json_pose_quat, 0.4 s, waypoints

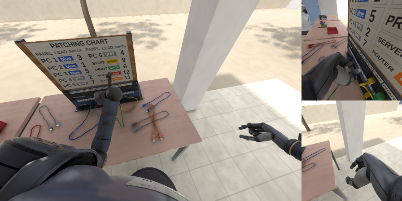R 449 -336 992, 9 64 -77, 99 -14 0, 17, tips 15 25 124, 15 69 126, 6 43 74, -10 40 66, -22 39 60. L 461 453 971, 57 30 -76, 47 -88 0, 4, tips 16 -33 124, 16 -59 125, 7 -45 63, -10 -43 56, -22 -42 50. Base. Head 18 50. Camera 123 24 1461, 61 20 -76, 31 -95 0
{"right": {"position": [0.449, -0.336, 0.992], "rotation": [0.224, -0.711, -0.615, -0.258], "gripper": 0.017, "thumb": [0.015, 0.025, 0.124], "index": [0.015, 0.069, 0.126], "middle": [0.006, 0.043, 0.074], "ring": [-0.010, 0.040, 0.066], "little": [-0.022, 0.039, 0.060]}, "left": {"position": [0.461, 0.453, 0.971], "rotation": [0.083, -0.912, -0.226, -0.333], "gripper": 0.004, "thumb": [0.016, -0.033, 0.124], "index": [0.016, -0.059, 0.125], "middle": [0.007, -0.045, 0.063], "ring": [-0.010, -0.043, 0.056], "little": [-0.022, -0.042, 0.050]}, "base": [0.000, 0.000, 0.000], "head": [0.318, 0.869]}

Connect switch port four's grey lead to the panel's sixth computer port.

{"right": {"position": [0.449, -0.335, 0.992], "thumb": [0.015, 0.024, 0.124], "little": [-0.021, 0.039, 0.060]}, "left": {"position": [0.478, 0.462, 0.967], "rotation": [0.093, -0.905, -0.255, -0.329], "gripper": 0.000, "thumb": [0.017, -0.042, 0.122], "index": [0.017, -0.050, 0.122], "little": [-0.021, -0.042, 0.051]}}
